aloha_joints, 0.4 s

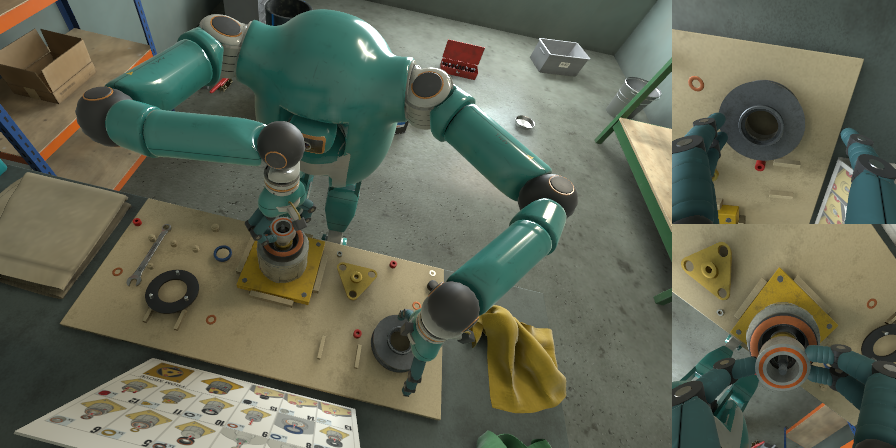R joints 108 38 -66 109 -84 97 -41, 392 9 166, 0 0 -100, 71 -70 0, 45, tips 0 -33 131, 12 28 129, -12 29 130. L joints 85 72 -63 92 -91 87 45, 535 316 76, 0 0 -100, 99 11 0, 126, tips 0 73 146, 12 -72 147, -12 -72 147. Torso joints 431. Base. Camera 774 139 766, -59 -4 -81, -23 97 12
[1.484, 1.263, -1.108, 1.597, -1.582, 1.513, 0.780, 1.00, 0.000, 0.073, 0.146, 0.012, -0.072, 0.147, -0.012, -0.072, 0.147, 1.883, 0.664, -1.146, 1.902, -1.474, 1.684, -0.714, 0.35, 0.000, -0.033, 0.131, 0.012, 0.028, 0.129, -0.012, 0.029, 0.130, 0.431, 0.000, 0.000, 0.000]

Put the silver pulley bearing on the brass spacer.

[1.484, 1.263, -1.108, 1.597, -1.582, 1.513, 0.780, 1.00, 0.000, 0.074, 0.146, 0.012, -0.072, 0.147, -0.012, -0.072, 0.147, 1.877, 0.664, -1.149, 1.905, -1.480, 1.680, -0.714, 0.24, 0.000, -0.025, 0.129, 0.012, 0.023, 0.128, -0.012, 0.022, 0.128, 0.431, 0.000, 0.000, 0.000]
